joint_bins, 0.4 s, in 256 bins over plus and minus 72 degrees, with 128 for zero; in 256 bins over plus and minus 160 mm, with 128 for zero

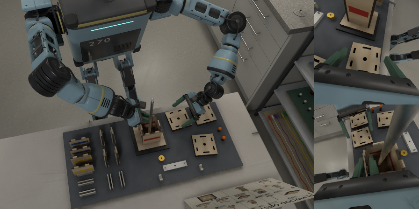R joints 128 5 -143 109 -36 -10 -44, 412 60 134, 9 68 -73, 99 -12 0, 16. L joints 91 61 -108 99 -50 39 -90, 414 227 67, -3 -71 -70, -100 4 0, 110. Torso joints 447. Base. Camera 984 -207 1250, -47 25 -84, 38 92 7

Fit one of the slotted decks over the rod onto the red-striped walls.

140 129 129 135 133 129 131 38 128 128 128 128 128 128 128 255 128 128 128 128
